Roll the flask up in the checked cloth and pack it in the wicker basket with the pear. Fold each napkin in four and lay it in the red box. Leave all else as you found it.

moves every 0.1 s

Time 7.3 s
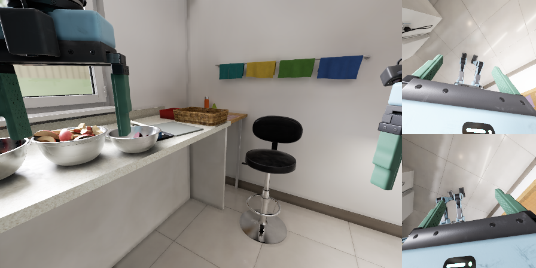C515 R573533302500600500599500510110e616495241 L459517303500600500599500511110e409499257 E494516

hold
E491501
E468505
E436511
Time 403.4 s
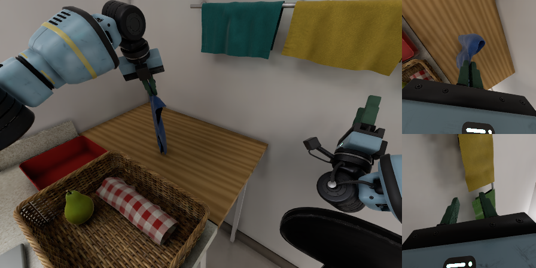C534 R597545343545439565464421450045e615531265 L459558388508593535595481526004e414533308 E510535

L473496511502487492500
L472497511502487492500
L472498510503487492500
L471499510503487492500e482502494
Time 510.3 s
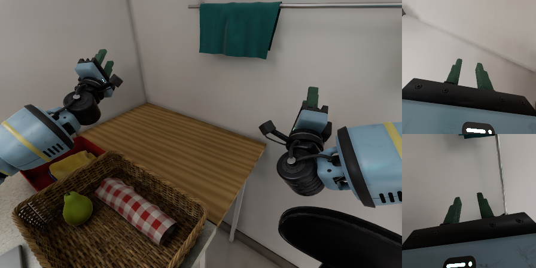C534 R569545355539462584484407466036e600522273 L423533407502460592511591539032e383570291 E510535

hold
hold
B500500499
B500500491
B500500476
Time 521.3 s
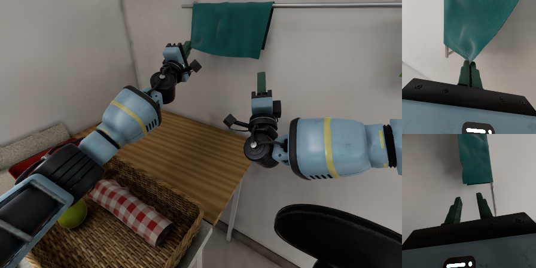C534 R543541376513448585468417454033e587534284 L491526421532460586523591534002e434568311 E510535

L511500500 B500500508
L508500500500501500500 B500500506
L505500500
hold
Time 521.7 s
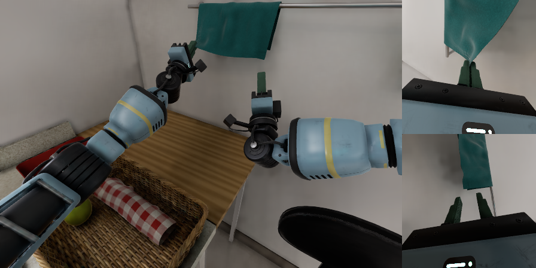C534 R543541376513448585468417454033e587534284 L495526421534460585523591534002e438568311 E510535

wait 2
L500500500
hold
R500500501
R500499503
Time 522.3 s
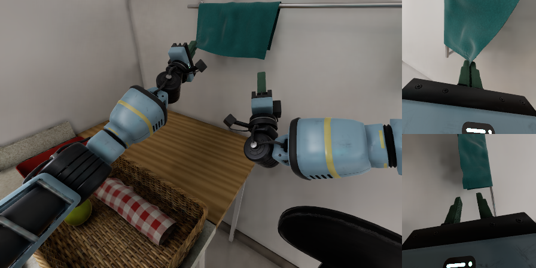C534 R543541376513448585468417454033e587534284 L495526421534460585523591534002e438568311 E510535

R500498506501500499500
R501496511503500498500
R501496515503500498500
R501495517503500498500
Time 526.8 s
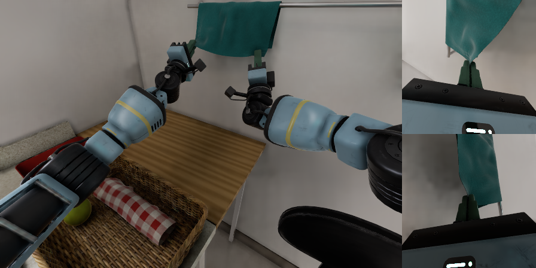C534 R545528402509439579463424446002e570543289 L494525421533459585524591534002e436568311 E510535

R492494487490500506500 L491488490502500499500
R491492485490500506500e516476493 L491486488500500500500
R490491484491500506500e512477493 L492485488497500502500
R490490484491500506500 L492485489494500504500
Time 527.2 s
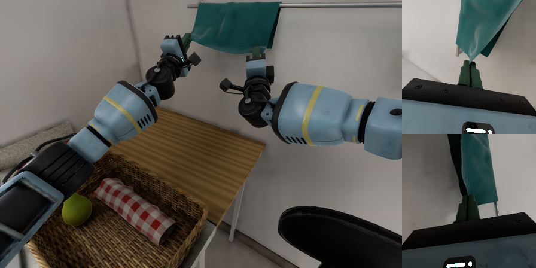C534 R541524395515453587471414459002e577533286 L490519416533459585524591535002e427565311 E510535

R489491484492500506500 L493488489492500505500
R490489484493500505500 L493488489492500506500
R490489484494500504500 L493488489492501506500
R490487484495500503500 L492486489491501505500
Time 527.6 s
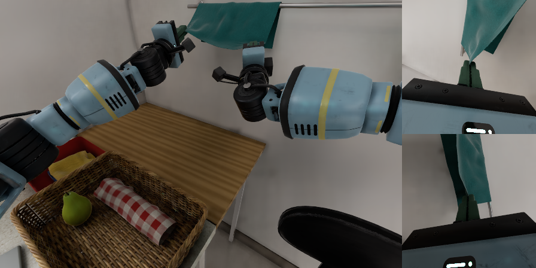C534 R537520388518465592478408468002e581526284 L487514411536472589516596524002e414551310 E510535

R490487484495500503500 L492486488491500505500
R490487484495500504500e501484494 L493485487491500506500
R490487485494500504500e500484494 L493486487490500506500
R490485485493500505500e499483494 L492487487490500506500
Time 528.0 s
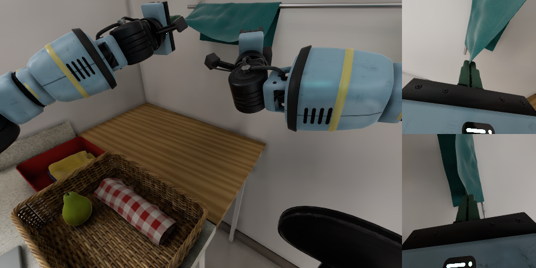C534 R532514381519473594484404476002e581520281 L483507406538487592507599511002e406536307 E510535

R491485485492500506500 L492490486490500506500
R491484485491501506500 L492494486490500506500
R492483486490501507500 L492498486491500506500
R491485486489500507500 L492502485491500506500
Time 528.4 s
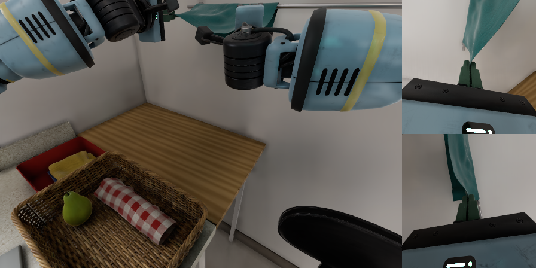C534 R529508375522486597492401487002e580514279 L480504400538502593499600499002e401525302 E510535

R491489485489500507500 L492504484490501506500
R490495483489500507500 L491505483490501506500
R490499483489500507500 L492506483491500506500
R490503483490500507500e497492496 L492507484491500506500
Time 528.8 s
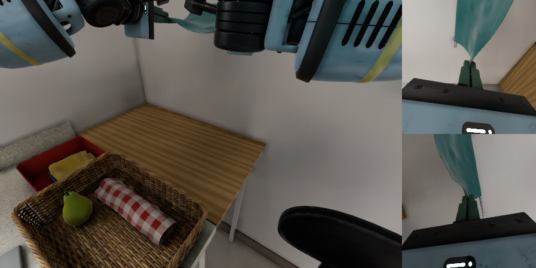C534 R524505367522507597504400506002e579509277 L475507392537520591488598483002e397520298 E510535

R491506482490500507500 L493508485491500506500
R491507481490500507500 L493509486491500506500
R491508482490500507500 L493511487492500506500e495492493
R492509483490500507500 L494514487492500506500
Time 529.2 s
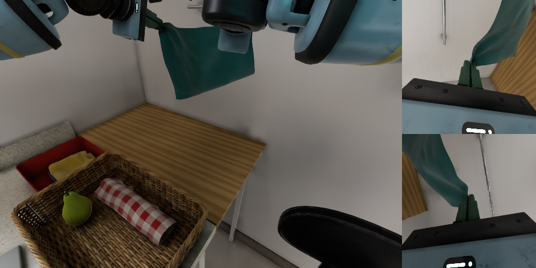C534 R519508359520524595515403521002e578507276 L472511386535535587480594471002e394517295 E510535

R492511484490500506500 L495518487492500505500
R493516485490500506500 L495521488492500505500
R494520486491500506500 L495523489492500505500
R494523487491500506500 L496522490494500504500
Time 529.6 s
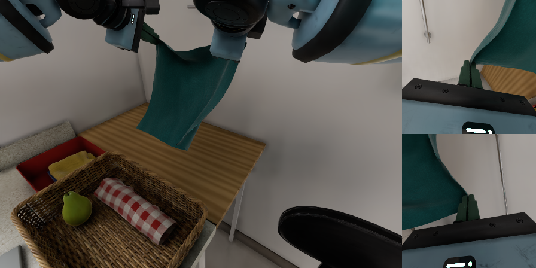C534 R516514352517539591524409534002e578508276 L470519380532547582472588460002e392518293 E510535

R495525487492501506500e503505502 L496522491495500503500
R495525488493500505500 L496521492496500503500
R496523489495500503500 L496520492497500502500
R496524491496500503500 L498520493497500502500
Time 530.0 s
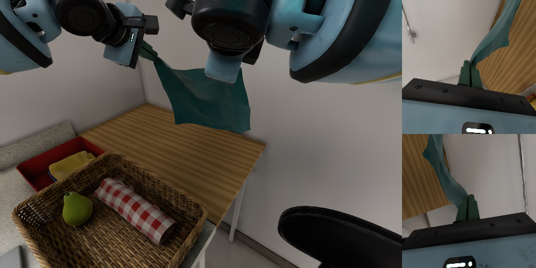C534 R514525347514549586530415543002e579511278 L468529376530553579469584455002e389520293 E510535

R496523491496500502500 L498520493497500502500
R497522492496500502500 L497520493497500502500
R497523492497500502500 L497520493497500502500e495502497
R497523492498500502500 L497521494
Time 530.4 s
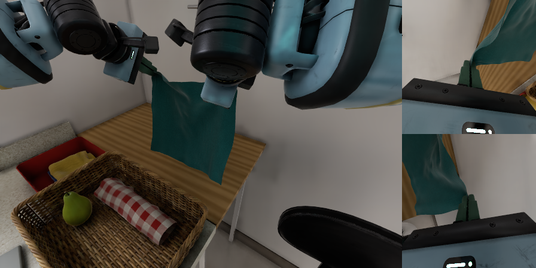C534 R513534343512553584533418547002e580516280 L467537374528557577467581452002e387522292 E510535

R497524493498500502500 L497521495498500501500
R497524494498500501500 L498521495
R497525495498500501500e499507503 L499521496499500501500
R498524495498500501500 L499521497499500501500
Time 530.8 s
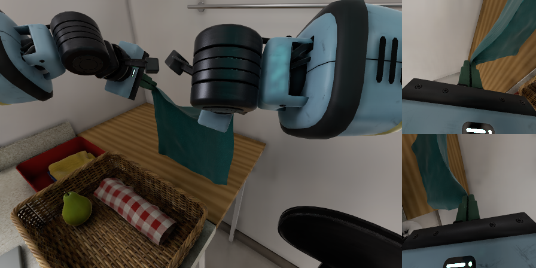C534 R511546340511556582535420550002e581520281 L466547371527559576465579450002e384525291 E510535

R499521496 L499519497
R499516498 L499514498
R499510499 L500509499
R500505499 L500505499
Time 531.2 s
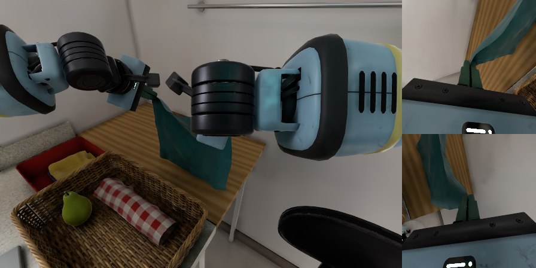C534 R510553339511557582535421550002e581523283 L465553370527560576465579450002e383528292 E510535

hold
L500500500
hold
hold
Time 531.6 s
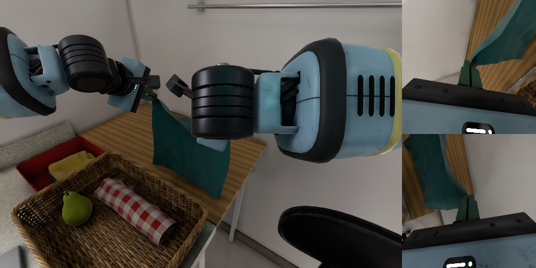C534 R511553339511557582535421550002e581524283 L465554370527560575465579450002e383528292 E510535

hold
hold
hold
hold
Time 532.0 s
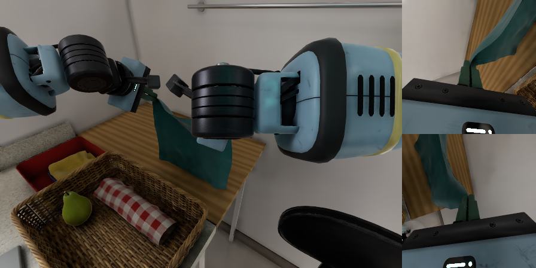C534 R511553339511557582535421551002e581524283 L465554370527560575465579450002e383528292 E510535

hold
hold
hold
hold
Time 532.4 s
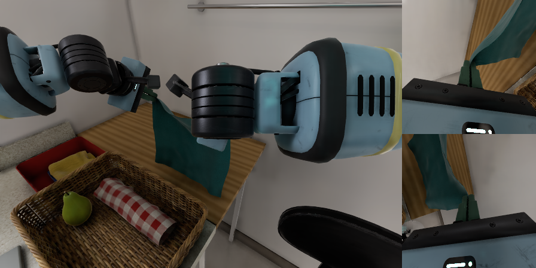C534 R511553339511557582535421550002e581524283 L465554370527560575465579450002e383528292 E510535

hold
hold
hold
hold
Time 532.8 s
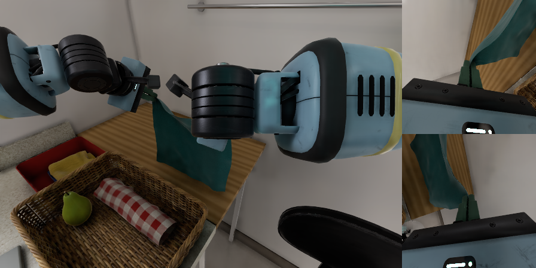C534 R511553339511557582535421550002e581524283 L465554370527560575465579450002e383528292 E510535

hold
hold
hold
hold
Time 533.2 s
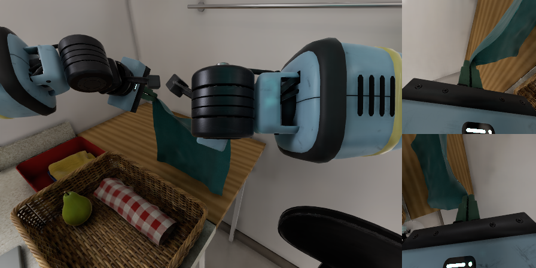C534 R511553339511557582535421550002e581524283 L465554370527560575465579450002e383528292 E510535

hold
hold
hold
hold
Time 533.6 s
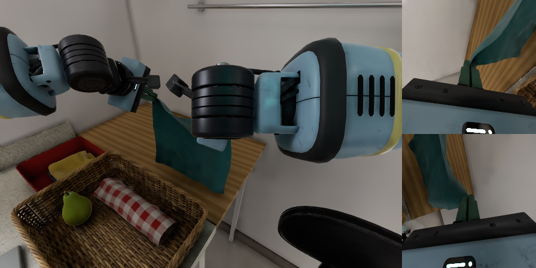C534 R511553339511557582535421550002e581524283 L465554370527560575465579450002e383528292 E510535

hold
hold
hold
hold
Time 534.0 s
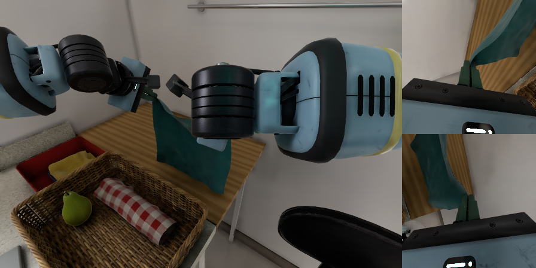C534 R511553339511557582535421550002e581524283 L465554370527560575465579450002e383528292 E510535

hold
hold
hold
R501503501 L500503502
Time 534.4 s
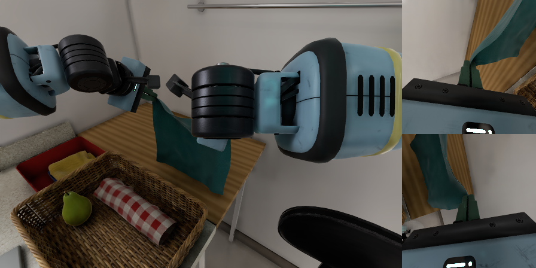C534 R511553339511557582535421550002e581524283 L465554370527560575465579450002e383528292 E510535

R502507503 L501506504
R504511506 L503511507
R506514509 L505514510
R508516511 L506516512
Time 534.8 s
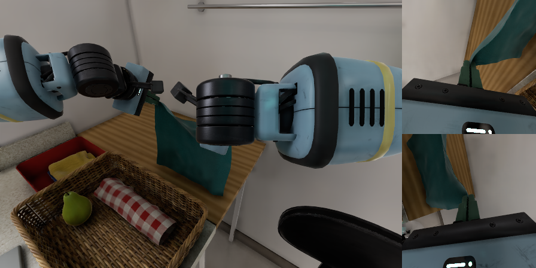C534 R512558341511557582535421551002e582526283 L467558373527560575465579450002e385530293 E510535

R509517512501500499500 L507516512501500499500e508503507
R509516512502500499500 L508516513
R508515512502500499500 L508515513502500499500
R509515513 L508515514502500499500
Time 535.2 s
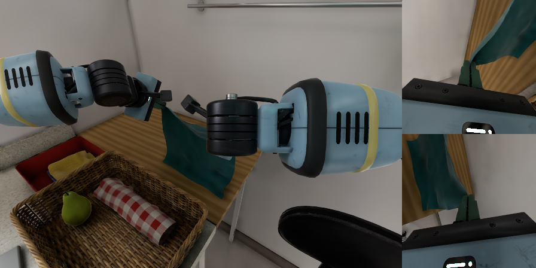C534 R516565346512555583534420549002e585531283 L470565378528558576466580451002e388532297 E510535

R509516514501500499500e504507500 L509515513502500499500
R509516513501500499500e503506500 L509515513
R509515512 L509515513501500499500
R509515513501500500500 L508516513
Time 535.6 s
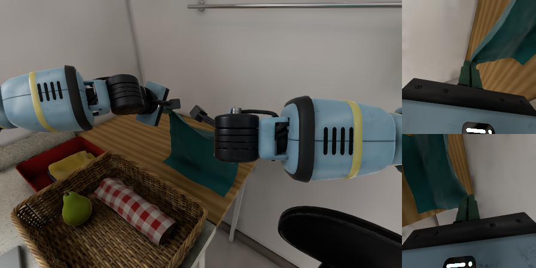C534 R520572352512554583533419548002e587535284 L474572384528556578467582453002e393536301 E510535

R509515513501500499500 L509515513501500499500
R509515513501500499500 L509515513
R509515513 L509515513
R509516513501500500500 L508515513501500500500
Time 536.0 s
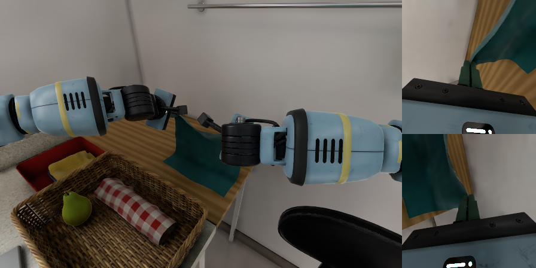C534 R524579358513553584532418547002e588539284 L478579390529555578468582453002e398540304 E510535

R509515513 L509515513501500499500
R509515512501500499500 L508516513501500499500
R508515513 L509515513
R508516513e501507500 L509515513501500500500
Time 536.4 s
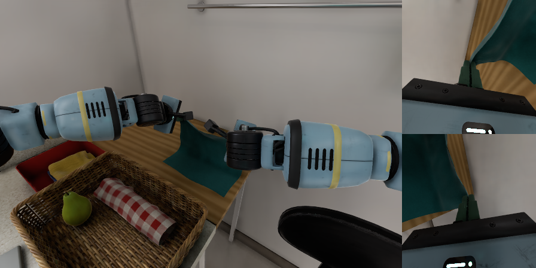C534 R528585364514551585531417545002e589544284 L482586396529554579468583455002e404544307 E510535

R508516512501499500500e501506500 L509515513
R509515512 L508516513501500499500
R509515513501500499500 L508516512
R508515512 L508514512
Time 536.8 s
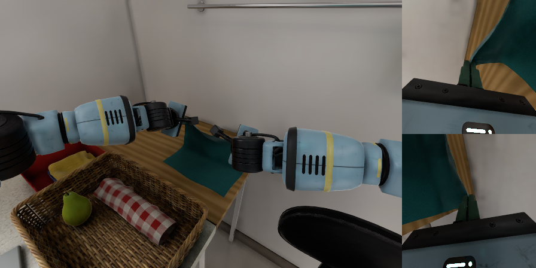C534 R532592370513550586531416544002e589547284 L486592402530553580469584456002e411549309 E510535

R507514511 L508513511501499500500
R506511508 L506510509
R503507505501500500500 L504507505
L501502502
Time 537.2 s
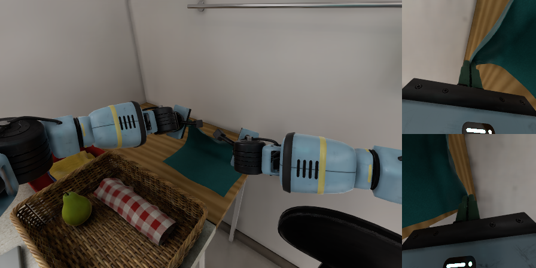C534 R535597373514550586530415544002e589551284 L488597405529552580470585456002e416552311 E510535

R500501500
hold
L500500500
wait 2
R499500498499500500500 L499501498499500500500
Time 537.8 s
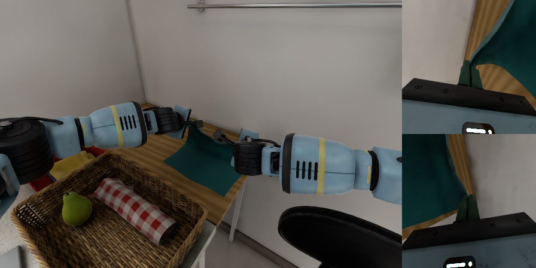C534 R535597373514549586530415543002e589551284 L488597405529552580470585456002e416552311 E510535

R497501495498500501500 L497502496498501501500
R494503491497500502500 L493504492497500502500e494493499
R492505488496500503500 L491506488496500503500
R491506486495500504500 L491507487495500504500
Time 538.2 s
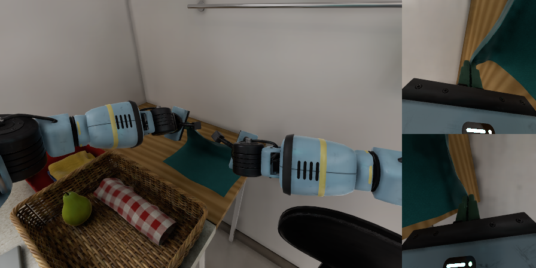C534 R533599370512553584533418547002e589551284 L486599402528556578467582453002e413550310 E510535

R491507485494500504500 L490507487494500504500
R491507486494500504500 L490508486493500504500
R490507486494500504500e499498500 L490509486493500504500
R490508485493500504500 L490508486493500504500
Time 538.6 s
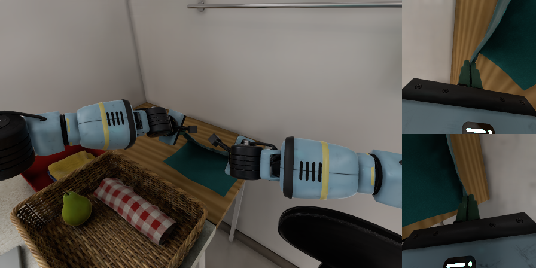C534 R529601364509560580537424553002e589551284 L482602397525564573463576446002e410548309 E510535

R489507485493500504500 L490508486493500504500
R490509484493500504500 L490510486493500505500
R490508485493500505500 L490509486493500505500
R490508485493500505500 L490509486492500505500
